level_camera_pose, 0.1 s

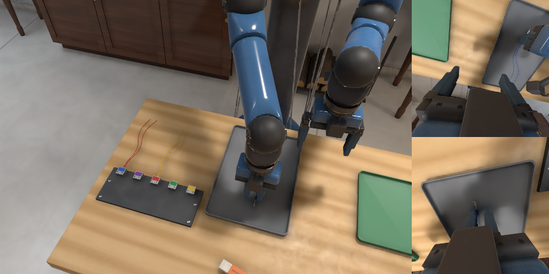R 116 726 429, 0 100 0, -96 0 29, 20. L 270 608 488, 0 100 0, -98 0 21, 94. Camera 743, 0 76 64, 100 0 0
R529681357500600500404500529020 L567652372500600500402500521094

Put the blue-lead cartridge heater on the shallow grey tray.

hold
